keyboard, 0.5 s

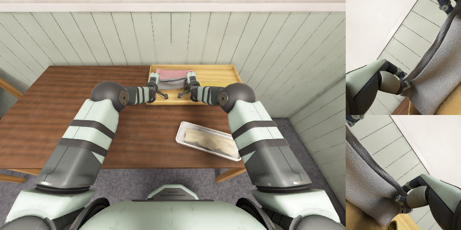R 97 525 640, 0 70 72, -9 -71 70, 4, tips 14 30 105, 18 46 106, 8 46 106, -11 39 103. L -96 526 633, 1 70 71, -9 71 -70, 1, tips 12 -30 104, 18 -43 106, 6 -45 105, -11 -40 103. Base. Head 0 55. Camera 623, 0 82 57, 100 0 0

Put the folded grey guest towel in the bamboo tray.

R> f26 s28 k9 x3 thumb 0 1 -1 L> f27 s26 k8 x1
